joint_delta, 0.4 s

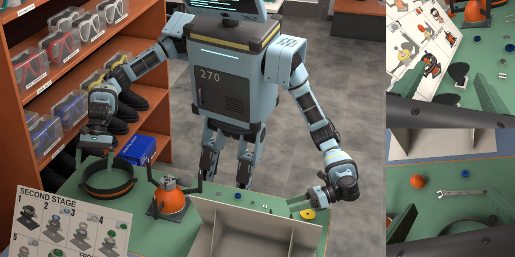R joints 72 31 -57 71 -124 63 10, 671 -217 195, 55 23 -81, 38 -93 0, 110. L joints 8 35 28 77 102 -86 69, 402 464 113, 55 -77 -31, -81 -41 -41, 76. Torso joints 513. Base. Camera 1617 802 1259, -71 -44 -56, -52 85 -1

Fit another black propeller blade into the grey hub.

L522505516352540483557500 B500500500
